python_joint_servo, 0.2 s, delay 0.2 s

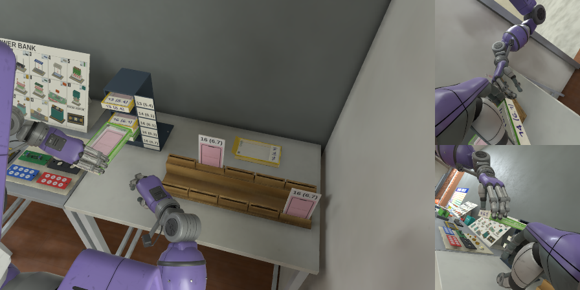R joints 17 13 -8 121 60 -54 -32, 436 -18 114, 32 56 -76, 57 53 63, 23, tips 15 28 124, 23 66 125, 6 66 125, -10 40 66. L joints 90 65 -75 116 109 -47 -71, 447 126 189, 41 -20 -89, 21 97 -12, 90, tips 14 9 124, 21 -95 125, 4 -96 126, -13 -96 122. Torso joints 486. Base. Camera -6 -326 857, 68 13 -72, 23 -97 5
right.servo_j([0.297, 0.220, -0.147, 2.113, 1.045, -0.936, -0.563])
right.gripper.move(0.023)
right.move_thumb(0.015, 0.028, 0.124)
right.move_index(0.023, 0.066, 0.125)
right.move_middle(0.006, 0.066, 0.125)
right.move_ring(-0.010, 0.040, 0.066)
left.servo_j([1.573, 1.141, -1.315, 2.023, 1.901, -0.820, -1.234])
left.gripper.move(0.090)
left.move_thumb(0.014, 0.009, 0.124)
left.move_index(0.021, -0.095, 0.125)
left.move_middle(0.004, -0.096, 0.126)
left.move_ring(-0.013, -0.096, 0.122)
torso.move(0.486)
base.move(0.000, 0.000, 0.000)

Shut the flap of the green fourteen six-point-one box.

right.servo_j([0.295, 0.221, -0.156, 2.117, 1.028, -0.926, -0.548])
left.servo_j([1.691, 0.986, -1.382, 1.840, 1.691, -0.888, -0.841])
left.gripper.move(0.076)
left.move_thumb(0.014, -0.029, 0.127)
left.move_index(0.021, -0.066, 0.125)
left.move_middle(0.004, -0.084, 0.125)
left.move_ring(-0.012, -0.090, 0.123)
